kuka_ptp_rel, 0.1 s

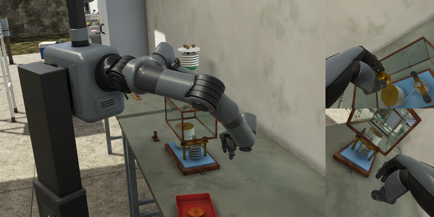R joints 28 87 -71 94 -19 31 73, 481 -321 131, 9 14 -99, 52 84 16, 31, tips 17 23 124, 26 71 125, 6 71 124, -13 40 67. L joints 59 34 -61 117 35 -88 69, 523 -61 321, 0 0 -100, -96 28 0, 19, tips 16 -28 123, 25 -64 125, 6 -64 125, -14 -58 121. Torso joints 833. Base. Camera -629 -1216 837, 61 71 -34, 74 -67 -6

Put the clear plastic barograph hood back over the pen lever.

R: PTP_REL {A1 -0.17, A2 -0.19, A3 0.05, A4 -0.24, A5 0.13, A6 0.07, A7 -0.27}
R: GRIP(31.2)
L: PTP_REL {A1 -1.14, A2 -0.32, A3 -1.54, A4 -1.03, A5 -1.87, A6 1.63, A7 0.29}
L: GRIP(4.5)
SET_torso({t1 1.3})
